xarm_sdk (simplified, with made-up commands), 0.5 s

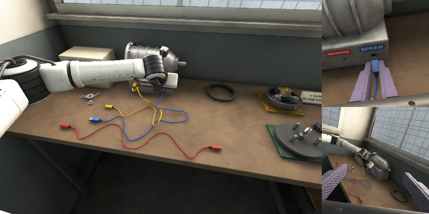R 316 -335 1205, 50 86 -7, 86 -49 14, 128. L 674 180 912, 67 9 -74, 13 -99 0, 16. Base. Head 18 42. Camera 150 25 1296, 71 22 -67, 30 -95 0
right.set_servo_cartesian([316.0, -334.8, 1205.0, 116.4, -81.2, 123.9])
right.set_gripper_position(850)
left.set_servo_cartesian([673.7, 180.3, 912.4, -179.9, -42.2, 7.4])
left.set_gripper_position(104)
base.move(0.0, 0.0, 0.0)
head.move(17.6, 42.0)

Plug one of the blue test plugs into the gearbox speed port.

right.set_servo_cartesian([316.0, -334.8, 1205.0, 116.3, -81.2, 123.9])
left.set_servo_cartesian([695.6, 183.5, 912.2, -179.9, -42.3, 7.3])
left.set_gripper_position(0)
base.move(-0.3, 0.0, 0.0)
head.move(17.5, 42.0)
